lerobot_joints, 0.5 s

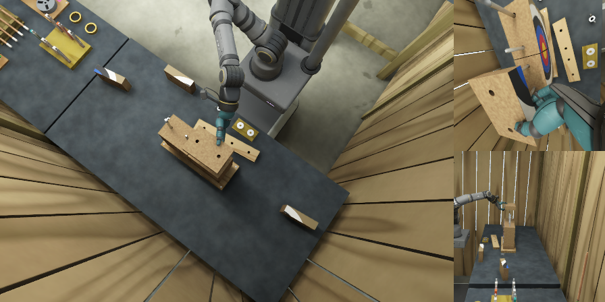R joints 84 53 121 117 -64 46 -156, 513 88 358, 88 48 0, 1 -1 -100, 28, tips 13 18 105, 17 59 106, 3 59 106. Torso joints 495. Base. Camera 665 227 1296, -16 -11 -98, -60 80 0
{"j1.pos": 83.7, "j2.pos": 53.0, "j3.pos": 120.9, "j4.pos": 116.5, "j5.pos": -63.8, "j6.pos": 45.6, "j7.pos": -155.8, "grip.pos": 35, "thumb_x.pos": 13.2, "thumb_y.pos": 17.9, "thumb_z.pos": 104.5, "index_x.pos": 17.3, "index_y.pos": 58.6, "index_z.pos": 105.5, "middle_x.pos": 3.3, "middle_y.pos": 58.6, "middle_z.pos": 105.5, "t1.pos": 495.0, "forward.pos": 0.0, "left.pos": 0.0, "turn_left.pos": 0.0}

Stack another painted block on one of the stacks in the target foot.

{"j1.pos": 86.0, "j2.pos": 50.8, "j3.pos": 119.5, "j4.pos": 120.1, "j5.pos": -65.9, "j6.pos": 41.7, "j7.pos": -152.7, "grip.pos": 16, "thumb_x.pos": 12.9, "thumb_y.pos": 36.9, "thumb_z.pos": 99.6, "index_x.pos": 17.0, "index_y.pos": 45.7, "index_z.pos": 102.2, "middle_x.pos": 3.6, "middle_y.pos": 51.1, "middle_z.pos": 103.2, "t1.pos": 494.6, "forward.pos": 0.1, "left.pos": -0.1, "turn_left.pos": 0.0}
